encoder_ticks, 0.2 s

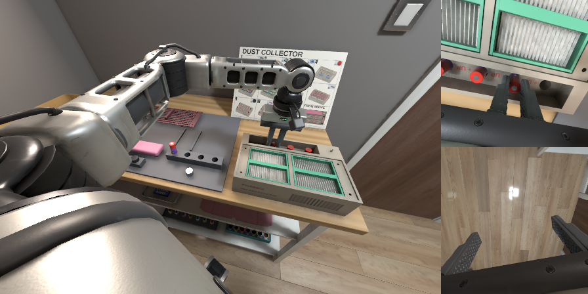R joints -17 121 23 79 -61 98 -128, 398 -479 1090, 0 0 -100, 77 64 0, 110. L joints 92 31 -93 86 92 -89 78, 497 133 894, 0 0 -100, -39 92 0, 17. Torso joints 347. Base. Head 37 44. Camera 105 50 1224, 57 44 -69, 61 -79 0
1856,3426,2307,2949,1354,3165,593,110,3097,2397,992,3023,3096,1040,2937,17,347,0,0,2048,2474,2548

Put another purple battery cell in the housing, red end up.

1856,3426,2307,2949,1354,3165,593,110,3091,2397,991,3023,3091,1046,2937,8,347,0,0,2048,2474,2548
